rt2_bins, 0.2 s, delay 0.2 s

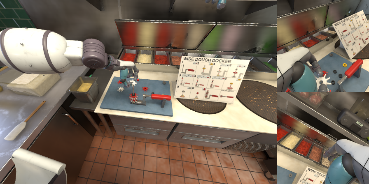R 682 -125 1461, 0 0 -100, 100 0 0, 119, tips 21 -14 152, 30 130 154, 6 130 155. L 557 155 1115, -6 -31 -95, -96 26 -3, 12, tips 24 -34 134, 26 -78 136, 9 -56 78. Base. Head 14 48. Camera 157 19 1500, 65 17 -74, 25 -97 0

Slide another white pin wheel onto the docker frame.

0 128 128 128 128 128 128 0 128 128 128 128 128 128 128 128 128 129 128 123 128 128 128 255 128 128 128 128 128 128 128 128 128 128 128 128 128 128
